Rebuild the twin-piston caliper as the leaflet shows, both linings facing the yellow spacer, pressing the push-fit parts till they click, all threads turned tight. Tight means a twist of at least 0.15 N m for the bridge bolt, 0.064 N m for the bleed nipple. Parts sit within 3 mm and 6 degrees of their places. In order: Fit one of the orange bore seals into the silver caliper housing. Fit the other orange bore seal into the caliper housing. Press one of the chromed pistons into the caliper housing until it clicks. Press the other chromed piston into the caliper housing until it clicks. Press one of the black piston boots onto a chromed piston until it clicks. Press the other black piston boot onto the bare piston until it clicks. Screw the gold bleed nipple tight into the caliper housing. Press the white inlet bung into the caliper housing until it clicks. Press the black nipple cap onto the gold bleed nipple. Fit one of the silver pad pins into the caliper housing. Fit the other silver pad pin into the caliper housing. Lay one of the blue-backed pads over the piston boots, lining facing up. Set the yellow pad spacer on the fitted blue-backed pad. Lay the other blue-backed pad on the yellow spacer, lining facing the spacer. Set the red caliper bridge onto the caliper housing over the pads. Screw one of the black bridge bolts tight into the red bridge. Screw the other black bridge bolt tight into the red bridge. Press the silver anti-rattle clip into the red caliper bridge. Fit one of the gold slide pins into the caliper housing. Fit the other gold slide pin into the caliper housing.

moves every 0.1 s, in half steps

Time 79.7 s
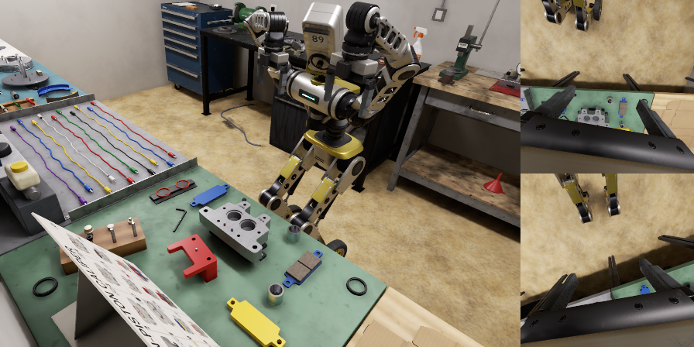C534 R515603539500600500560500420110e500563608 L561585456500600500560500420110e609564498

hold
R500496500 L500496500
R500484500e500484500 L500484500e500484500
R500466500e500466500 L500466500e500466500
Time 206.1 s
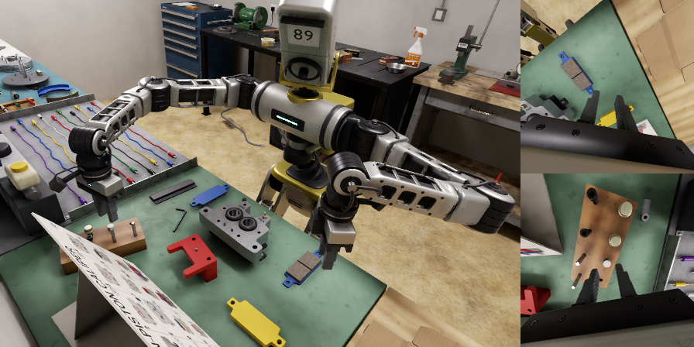C534 R412649408500600500414500551030e429592478 L542634368500600500503500400028e612597372

R499536498
R502528499
R501520498
R500516500
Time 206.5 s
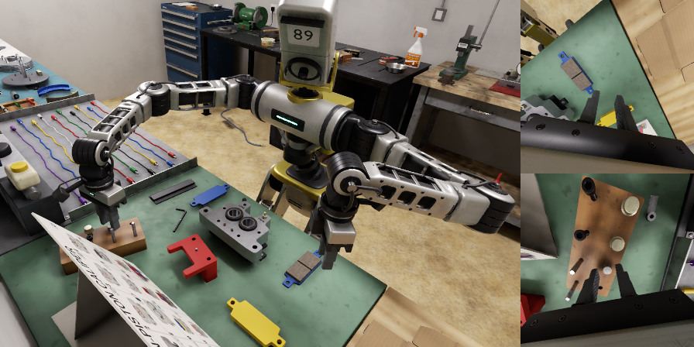C534 R412655408500600500414500551030e428595478 L542634368500600500503500400028e612597372

R500514500
R500508500
hold
hold
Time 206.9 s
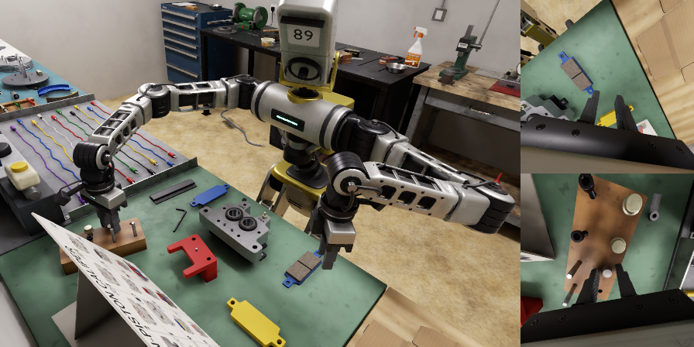C534 R412657408500600500414500551030e428596478 L542634368500600500503500400028e612597372

R500500500500500500480
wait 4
R500500500500500500495
hold
hold
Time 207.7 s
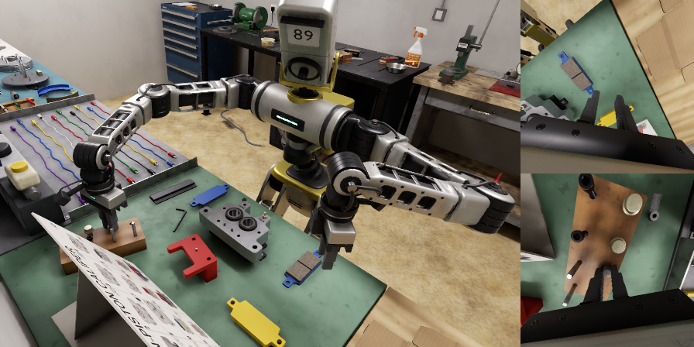C534 R412657408500600500414500551015e428596478 L542634368500600500503500400028e612597372

R500472500
R504448501
R524442506e497462513
R549454514
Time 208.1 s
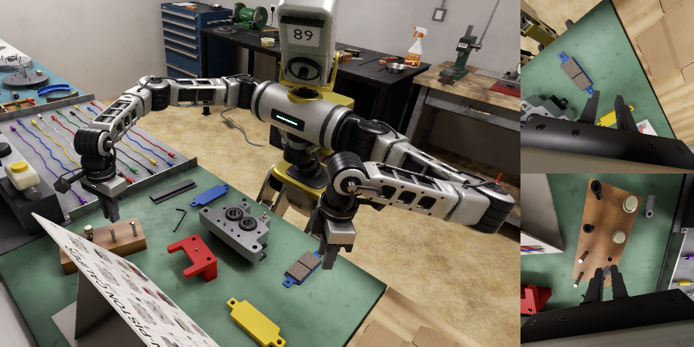C534 R416647409500600500414500551015e428591479 L542634368500600500503500400028e612597372

R574462522
R596470526499498498500
R605478530
R608484532502498499500
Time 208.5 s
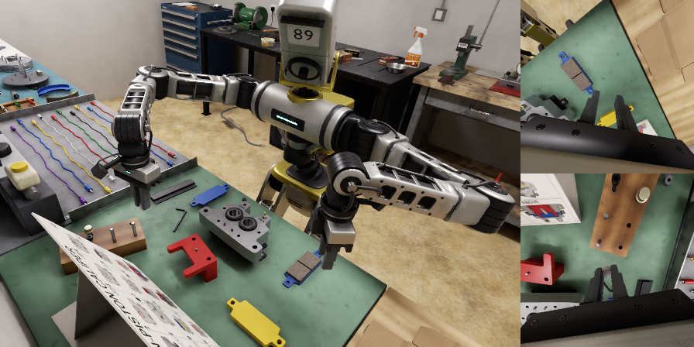C534 R436641414500600500413500550015e426586486 L542634368500600500503500400028e612597372

R609486529502498499500
R609488529
R609490529
R609492529499498498500
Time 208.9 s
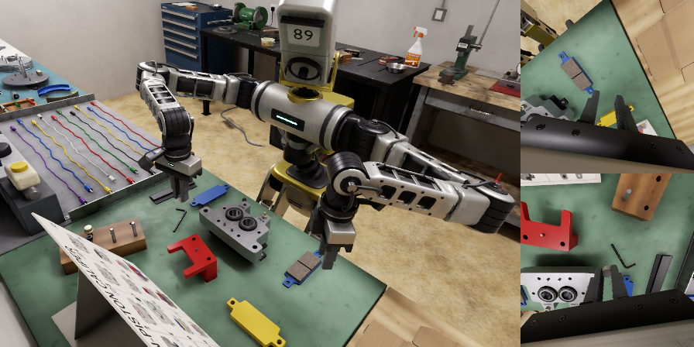C534 R459639421499600500413500549015e427583486 L542634368500600500503500400028e612597372

R609494529
R608496532502498499500e519480470
R607498530502498499500e525476462
R607502528
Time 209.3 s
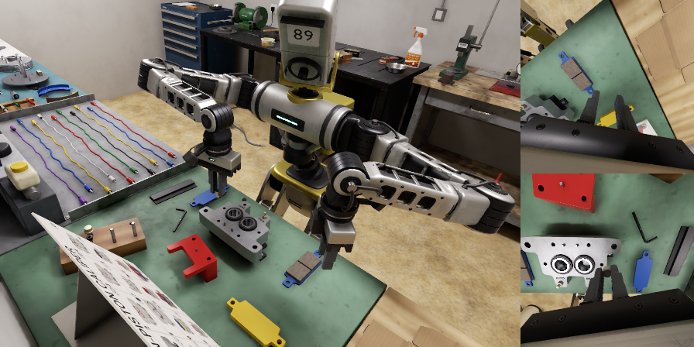C534 R483638427499600500412499548015e431579479 L542634368500600500503500400028e612597372

R600510527499498498500
R587520525
R554532515
R522538507
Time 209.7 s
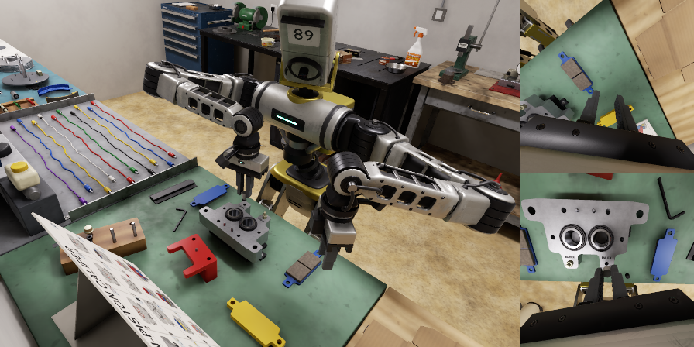C534 R498643431500600500412500547015e437578470 L542634368500600500503500400028e612597372

R505526503
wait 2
R499500498
hold
R500506500
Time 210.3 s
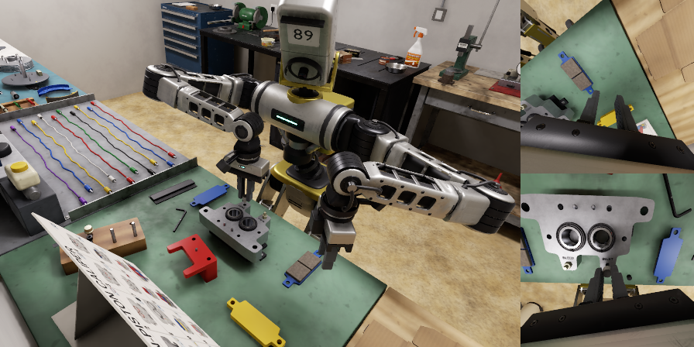C534 R498645431500600500412500547015e437580469 L542634368500600500503500400028e612597372

R498512501
R498514501
R500512500
R502512499
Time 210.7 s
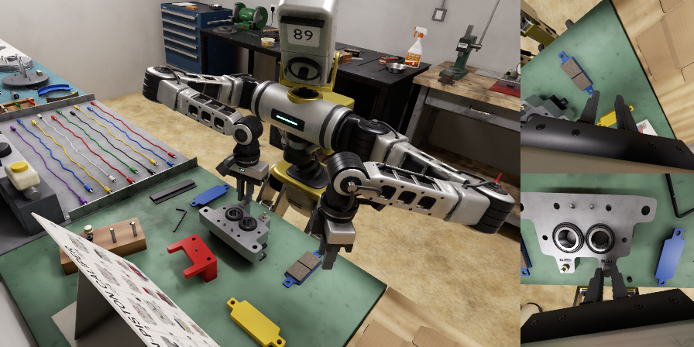C534 R498648432500600500412500547015e437581468 L542634368500600500503500400028e612597372

R500512500
hold
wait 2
R500510500
hold
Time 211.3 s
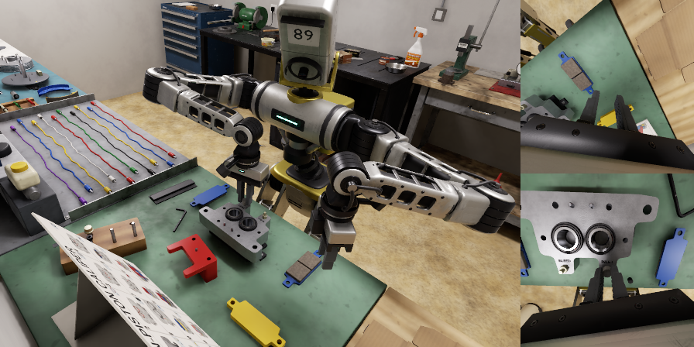C534 R498649432500600500412500547015e437582468 L542634368500600500503500400028e612597372

R500510500
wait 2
R500520500502500499490
R500528500
R500526500
hold
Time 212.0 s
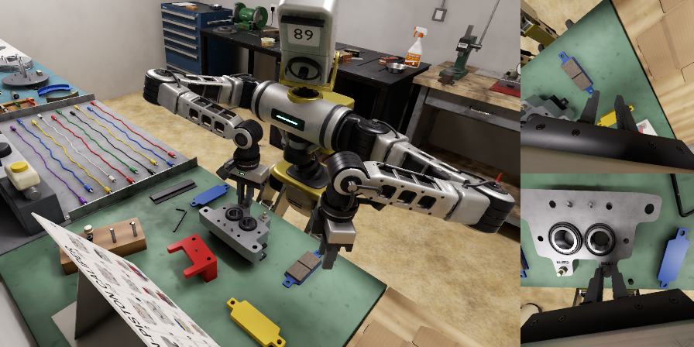C534 R498650431500600500412500547015e437583468 L542634368500600500503500400028e612597372

hold
hold
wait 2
R500508500
R500498500
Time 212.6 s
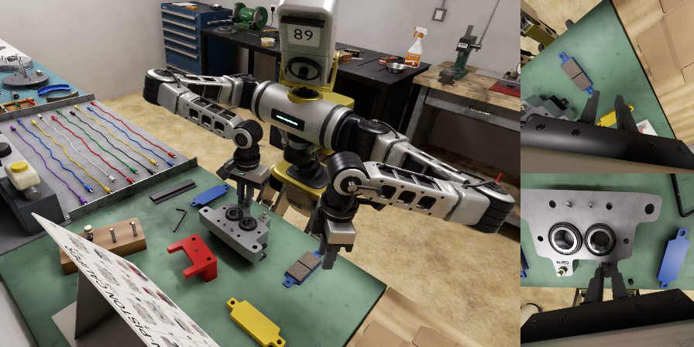C534 R498651431500600500412500547014e437583468 L542634368500600500503500400028e612597372

hold
R500496500
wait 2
R500496500500500500510
hold
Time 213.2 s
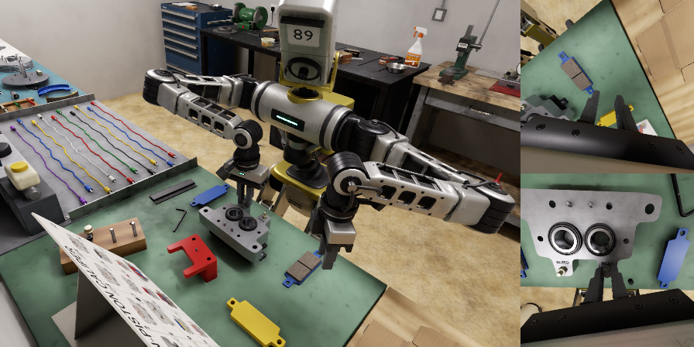C534 R498650431500600500412500547016e437583468 L542634368500600500503500400028e612597372

hold
hold
R500502500
hold
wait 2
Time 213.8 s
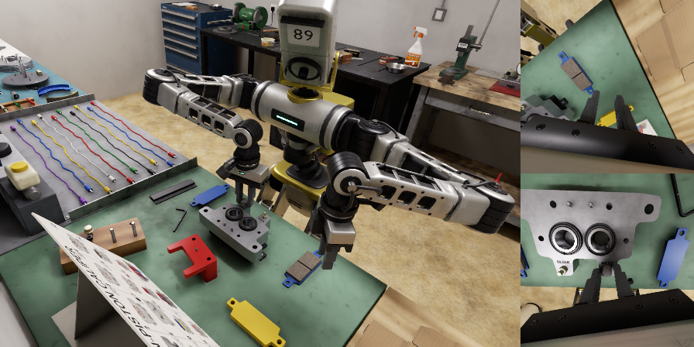C534 R498650431500600500412500547024e437582468 L542634368500600500503500400028e612597372

R499482502 L486506526
R491462504 L471510555
R465456515 L458514577
R439464528 L453516589
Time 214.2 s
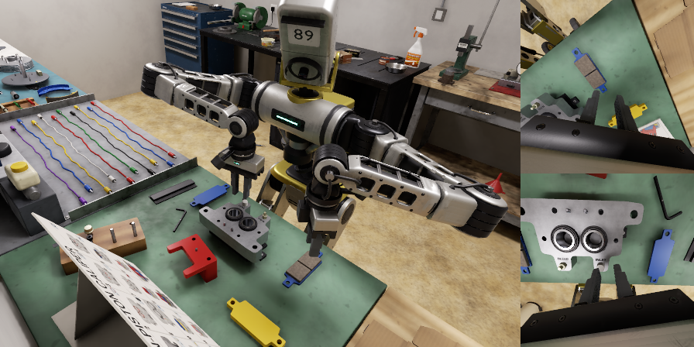C534 R495644433500600500412500547024e435580472 L537636378500600500503500400028e607597370

R419472538 L451518596
R410478542500502500500 L451518596
R406482543 L450518594e407496477
R406486543 L450518594e395492484
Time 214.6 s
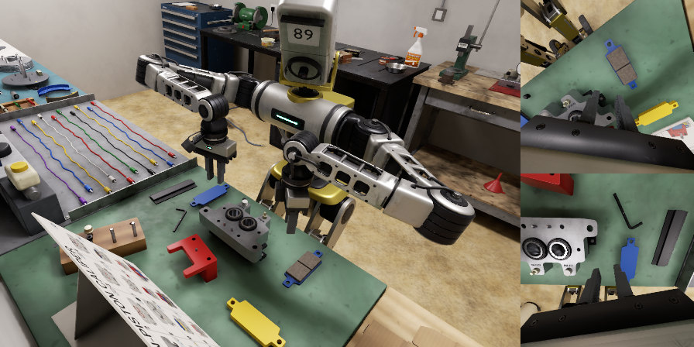C534 R474638443501600500412501548024e425580493 L525640401500600499503499400028e589597364

R406490543501502502500e478510603 L451518596
R406492543e485512601 L451518596
R404490544 L450516594
R404492544500502500500 L450518594502498499500
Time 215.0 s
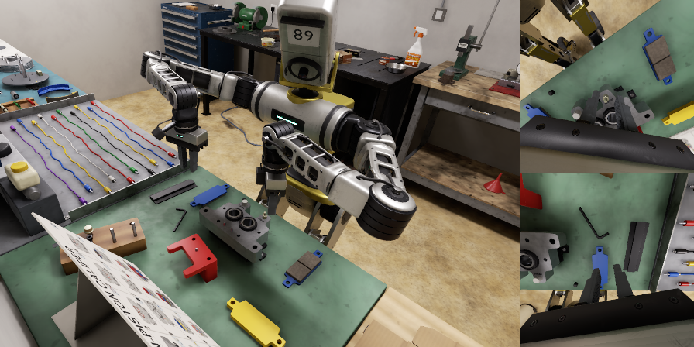C534 R456636451500600500413500549024e421583515 L516644419500600499503499400028e562596365

R404494544 L451518596
R406494543 L451518596
R406492543501502502500 L452520593
R407492541 L452524593
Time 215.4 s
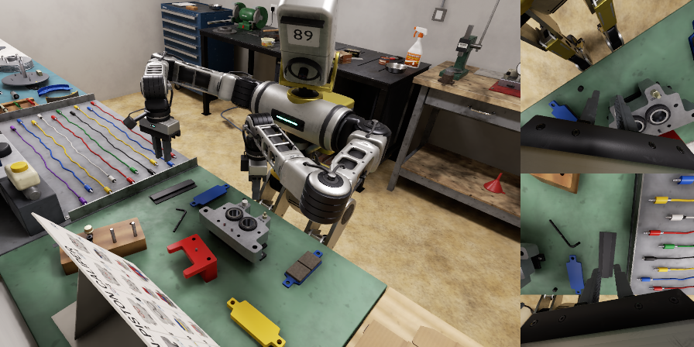C534 R435635461500600500413501550024e423588531 L505648439500600500504500400028e537597375

R420494535 L456534584
R439496528 L463544572
R467498515 L478550543
L490546517
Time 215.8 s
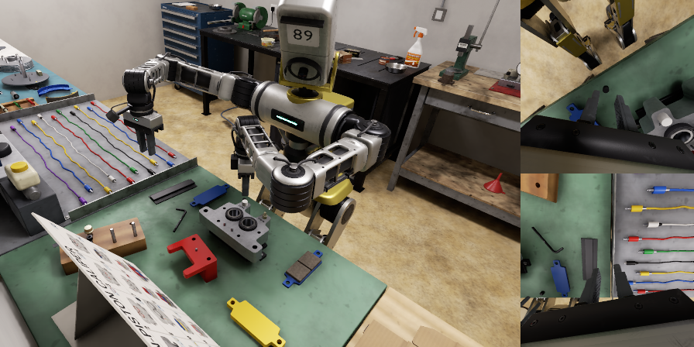C534 R422634467500600500413500550024e425591538 L498657454500600500504500400028e522602386

L499530502
hold
R500500500
hold
L500502500
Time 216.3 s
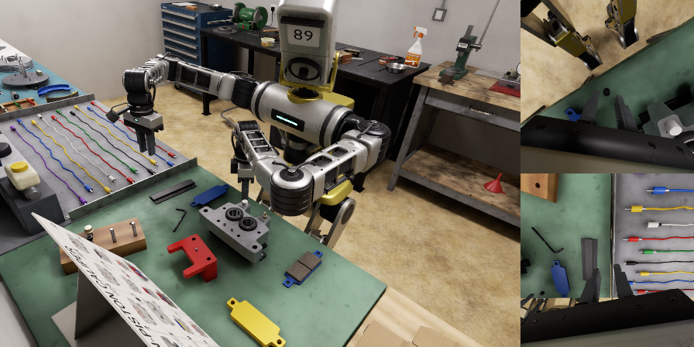C534 R422634467500600500413500550024e425591538 L497660455500600500504500400028e522604387

L499510502
L499520502
L498522501
L500520500
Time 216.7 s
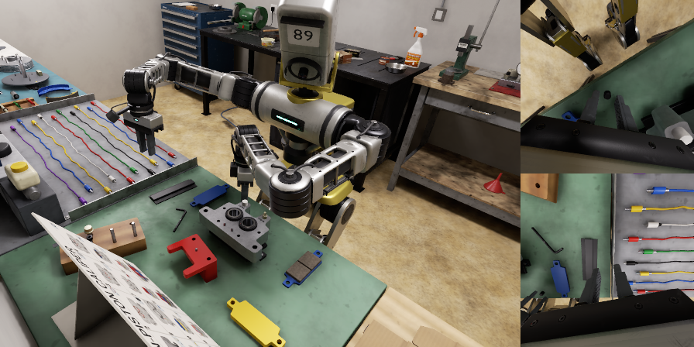C534 R422634467500600500413500550024e425591538 L497664455500600500504500400028e522606387

L500516500
L500514500
hold
hold
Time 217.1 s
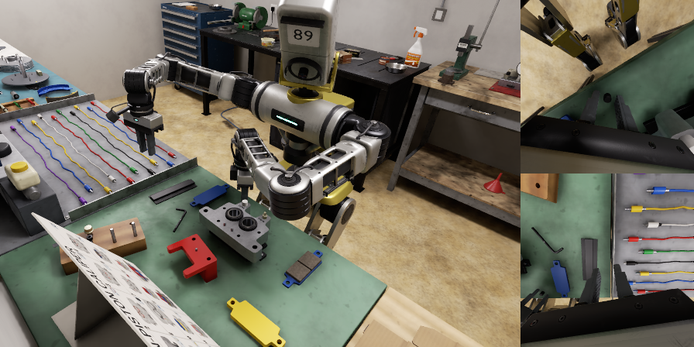C534 R422634467500600500413500550024e425591538 L497667455500600500504500400028e522607387

L500500500
L500500500500500500480
hold
hold
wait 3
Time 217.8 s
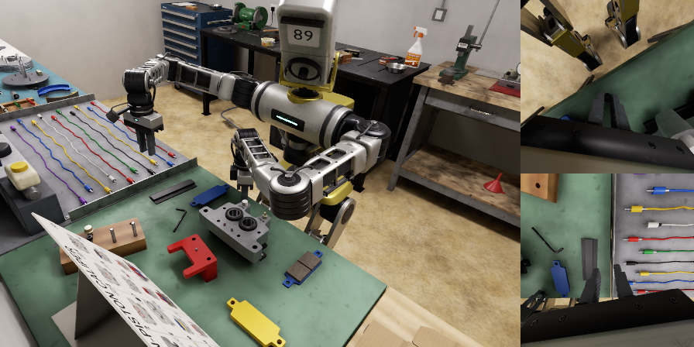C534 R422634467500600500413500550024e425591538 L497667455500600500504500400013e522607387

L503476489
L510450477
L519436456
L526436435
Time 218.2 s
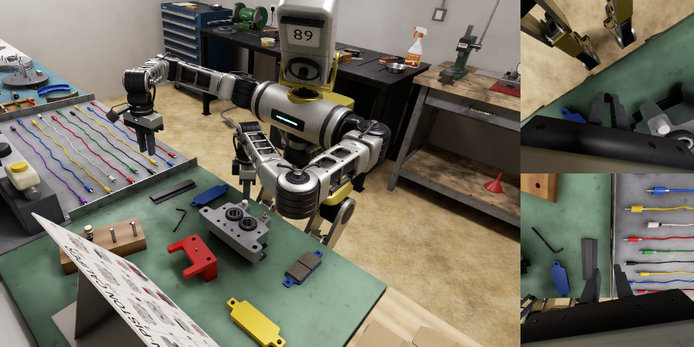C534 R422634467500600500413500550024e425591538 L499660451500600500504500400013e526602383

L533440421
L536444418
L536448416e592468449
L534452417
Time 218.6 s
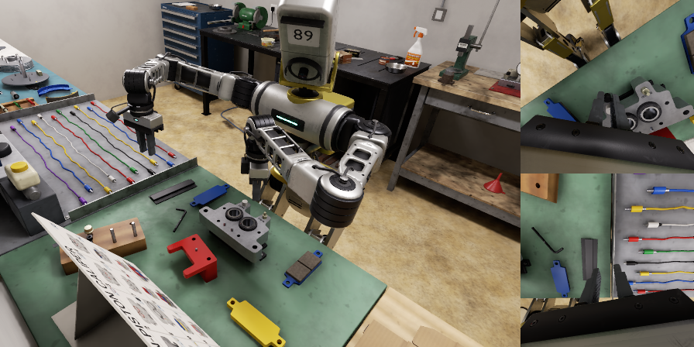C534 R422634467500600500413500550024e425590538 L505647435500600501504501400013e544596371

L532464423
R500500500 L527478437
L516500460
L506520484
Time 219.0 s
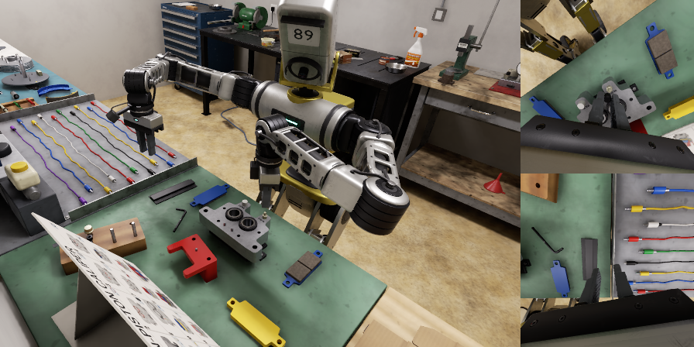C534 R422634467500600500413500550024e425590538 L512640420500600501504501400013e560594365

L501520496
hold
hold
hold
L498506501
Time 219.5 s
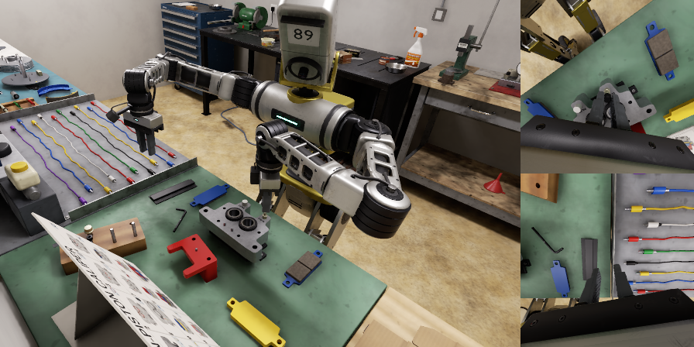C534 R422634467500600500413500550024e425590538 L512643418500600500504500400013e560596365

L498512501
L498514501
L500512500
L500510500
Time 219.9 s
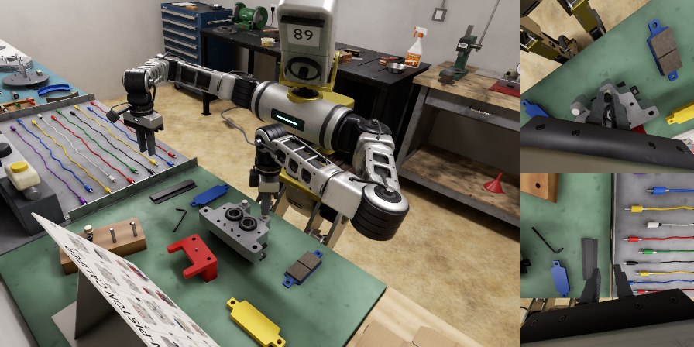C534 R422634467500600500413500550024e425590538 L512646419500600500504500400013e560597365

L500508500
L500508500
L500508500
hold
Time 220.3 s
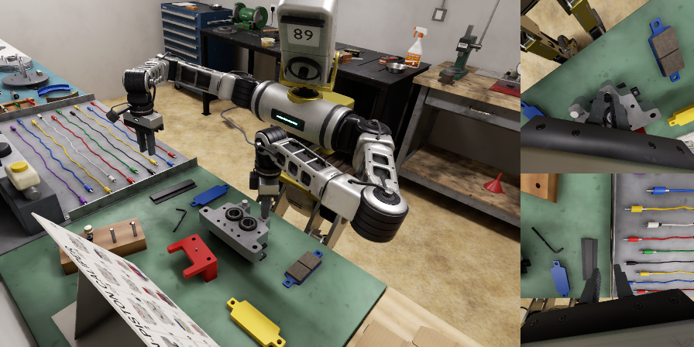C534 R422634467500600500413500550024e425590538 L512647419500600500504500400013e560598365

hold
L500512500
L500520500
L500522500
hold
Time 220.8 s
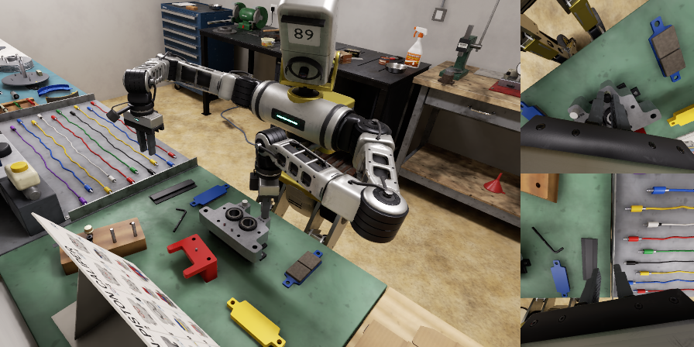C534 R422634467500600500413500550024e425590538 L512648419500600500504500400013e560599365

hold
hold
L501506502
L501498502
hold
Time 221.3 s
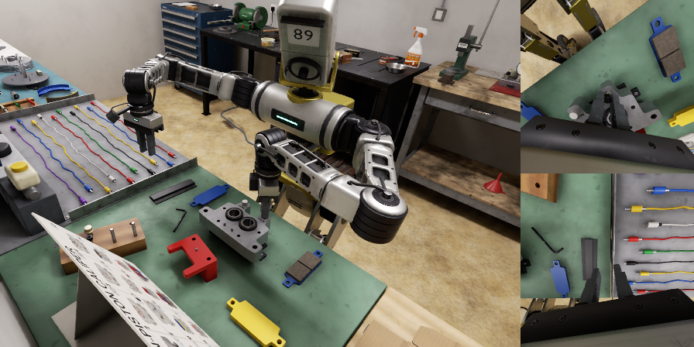C534 R422634467500600500413500550024e425590538 L512648419500600500504500400013e560599365

L501496502
hold
hold
L501496502500500500510
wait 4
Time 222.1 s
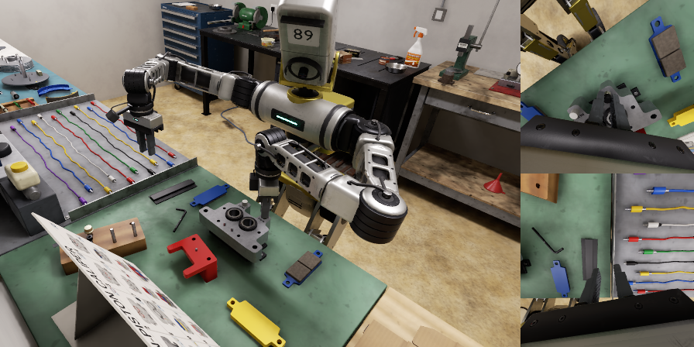C534 R422634467500600500413500550024e425590538 L512648419500600500504500400013e560599365

hold
hold
hold
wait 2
R503500470 L501484498500498500500
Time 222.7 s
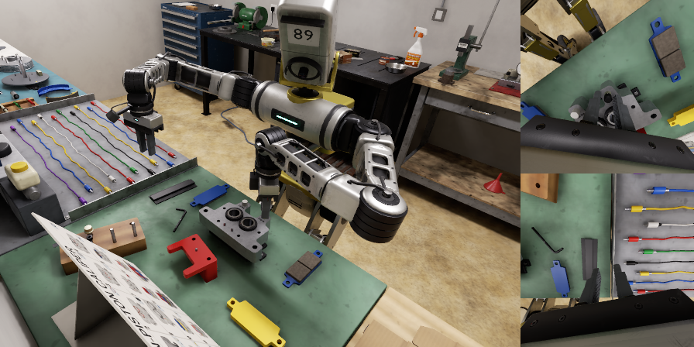C534 R422634467500600500413500550024e425590538 L512648419500600500504500400023e560598365

R507498438e486478438 L506468490500494500500
R510498411 L518466466500486500500
R513498399 L533472446500476500500
R513498393 L543480429500466500500
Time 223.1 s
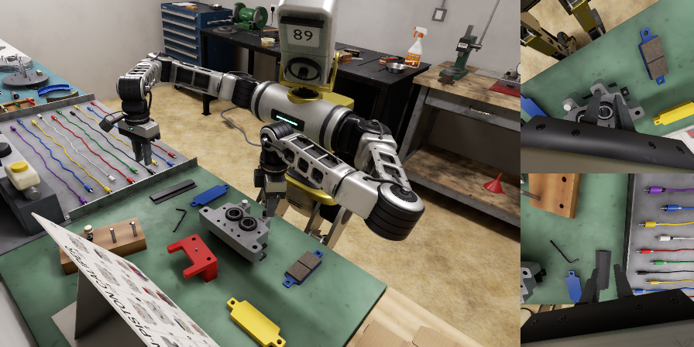C534 R424633450500600500413500550024e421586521 L516641412500600500514500401023e568595364

R513498391 L548486417500462500539
R511498392 L551486412500462500500
R511500392 L554486413500462500500e607496515
R511504392 L552488414500460500500
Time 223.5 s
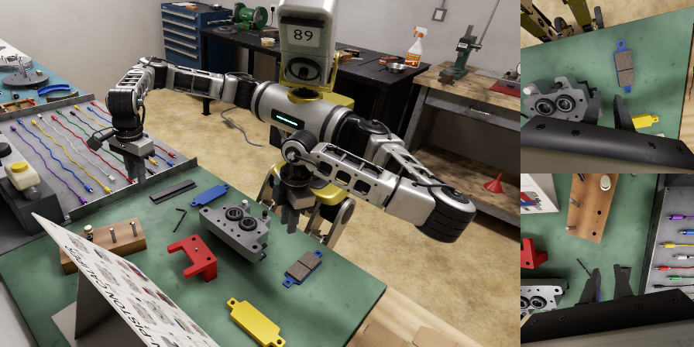C534 R426633426500600501413500550024e423584498 L526638394500600500542500409023e592595365

R511510394 L551488412499460498500
R512520404 L551488412499462498500
R508528419 L550488416500462500500
R503538450 L543490429500468500500
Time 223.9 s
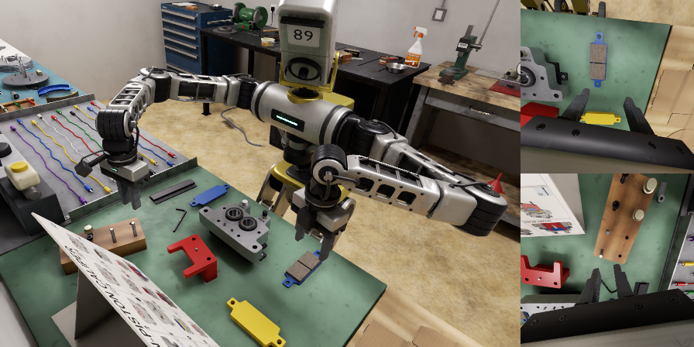C534 R429637406500600501413500550024e430586478 L537635375499600501566501425062e608596370

R500540477 L533492444498476499500
R499528496 L519494468498486499500
hold
hold
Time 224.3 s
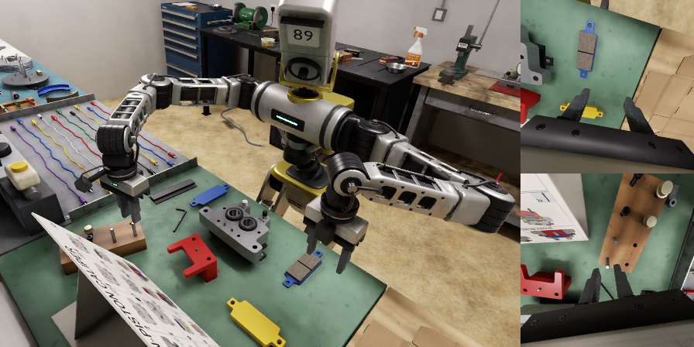C534 R429643403500600500413500550024e431589475 L542634368500600500574500433062e612597372

hold
R500510500
R501522502
R501532502
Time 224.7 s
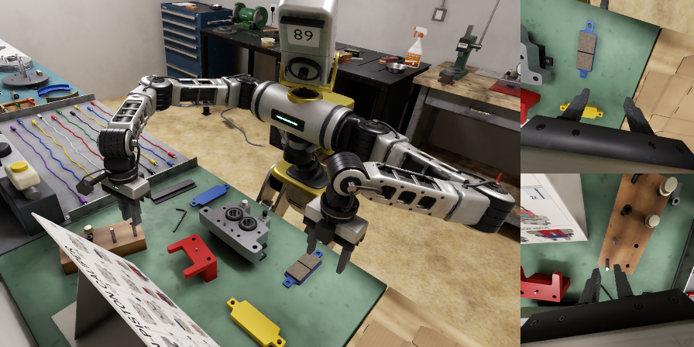C534 R429646403500600500413500550024e431590475 L542634368500600500574500433062e612597372

R500532500
R500526500
R500518500
R500508500
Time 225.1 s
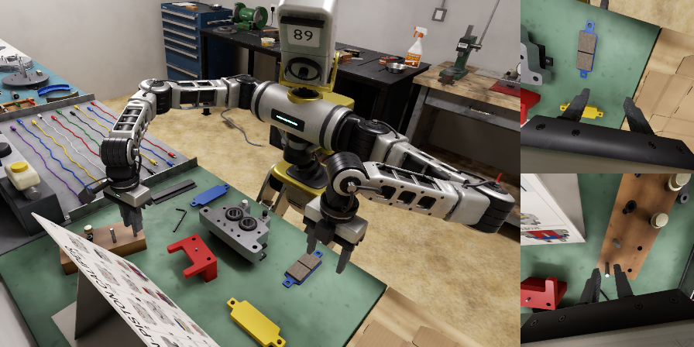C534 R429651403500600500413500550024e430592475 L542634368500600500574500433062e612597372

hold
R500500500
R500500500500500500476
hold
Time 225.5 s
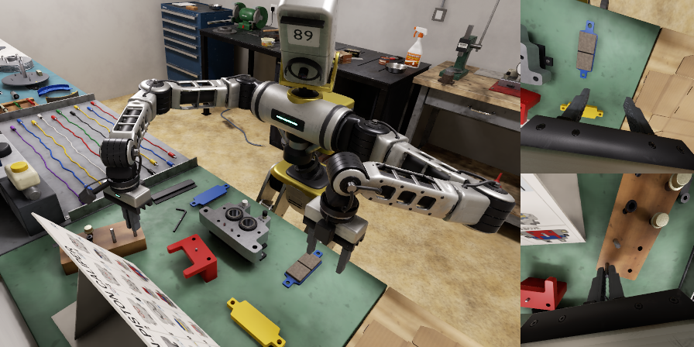C534 R429651403500600500413500550007e430592475 L542634368500600500574500433062e612597372

hold
hold
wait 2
R500470500
R502438499
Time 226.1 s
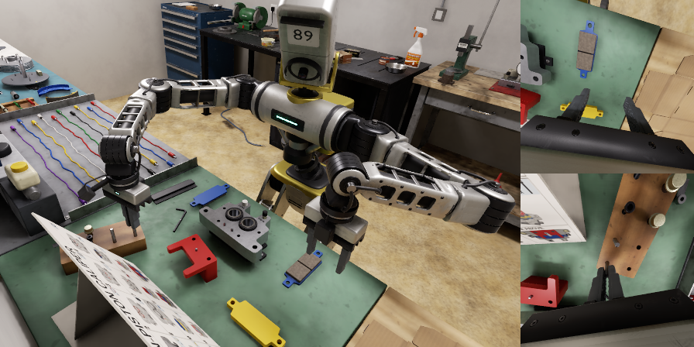C534 R429647403500600500413500550006e430592475 L542634368500600500574500433062e612597372

R510412499e508452500
R525406502
R552414501
R577430500
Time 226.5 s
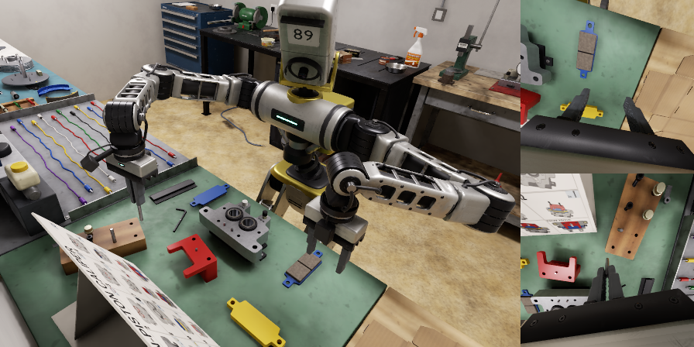C534 R437628403500600500413500550006e432582475 L542634368500600500574500433062e612596372

R593450500502498499500
R600464503
R606478501500498500500
R608484501
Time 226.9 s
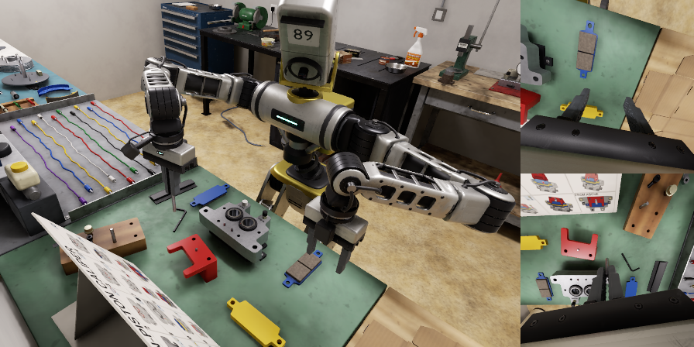C534 R459621403499600500413499549006e436576472 L542634368500600500574500433062e612596372

R608492503499498498500
R608496503
R608500501
R608504501500498500500
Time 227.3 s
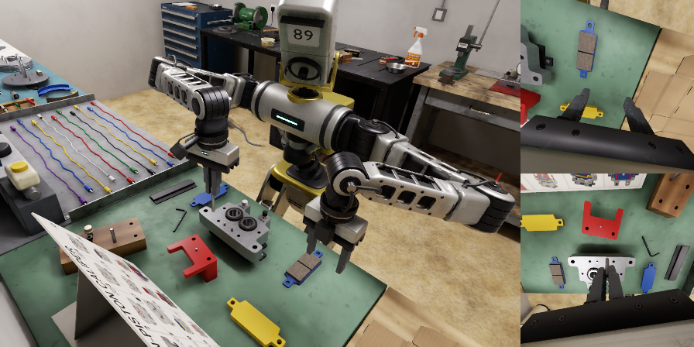C534 R482620404500600500412500548006e443573465 L542634368500600500574500433062e612596372

R608510503
R606518501500498500500
R593532500
R577546500
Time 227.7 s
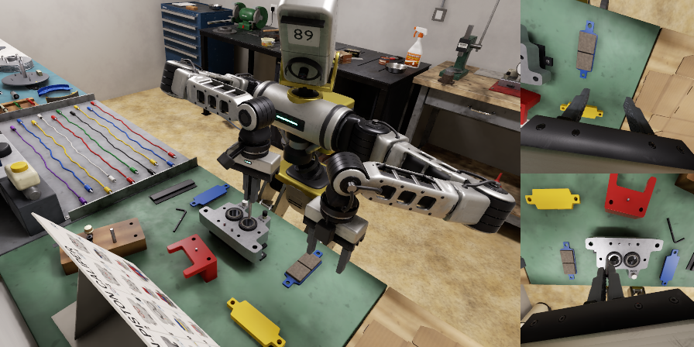C534 R504626404499600500412499547006e453573457 L542634368500600500574500433062e612596372

R546554502499498498500
R519552501e506516490
R504532499
R500510500
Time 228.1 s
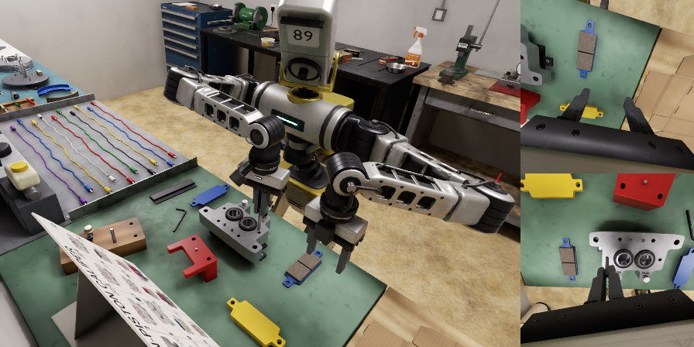C534 R508634404500600500411500546006e456576454 L542634368500600500574500433062e612597372

hold
hold
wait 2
R500506500
R502512499
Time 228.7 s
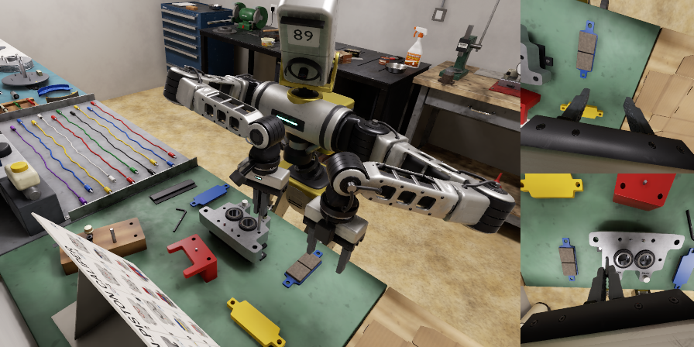C534 R508635404500600500411500546006e455576454 L542634368500600500574500433062e612597372

R502514499
R502510499
R500510500
R500510500
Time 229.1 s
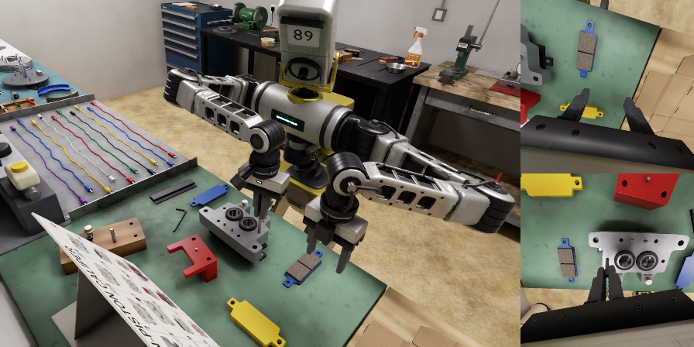C534 R508637404500600500411500546006e455577453 L542634368500600500574500433062e612597372

hold
hold
hold
R500510500
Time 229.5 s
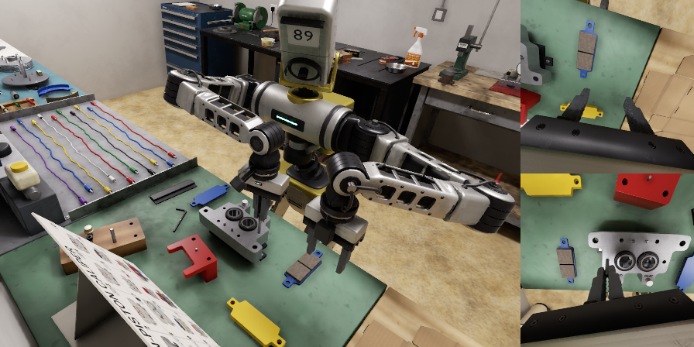C534 R508638404500600500411500546006e455578453 L542634368500600500574500433062e612597372

R500518500
R500518500
R500512500
R500508500
